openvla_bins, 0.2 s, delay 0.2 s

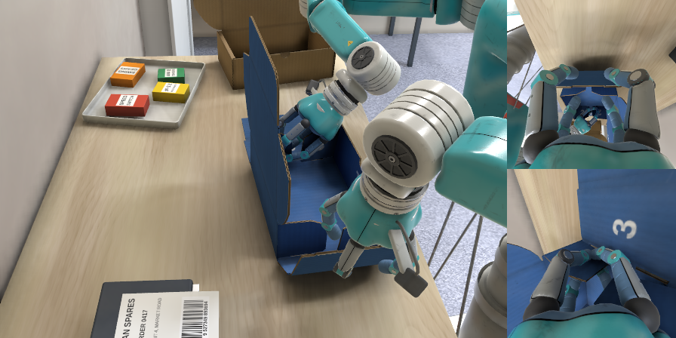R 47 -31 932, -70 62 34, 60 78 -19, 1, tips 0 -7 122, 7 0 122, 0 8 123, -8 0 121. L 124 91 608, -5 57 82, -60 64 -48, 52, tips 0 32 123, 33 0 124, 0 -33 123, -33 0 124. Base. Camera 573, 0 -79 -61

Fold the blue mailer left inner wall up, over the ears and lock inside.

128 128 128 128 128 128 0 128 128 128 128 128 128 128 128 128 128 128 128 126 144 146 131 127 129 125 128 128 128 129 128 129 128 128 128 127 128 129 128 128 128
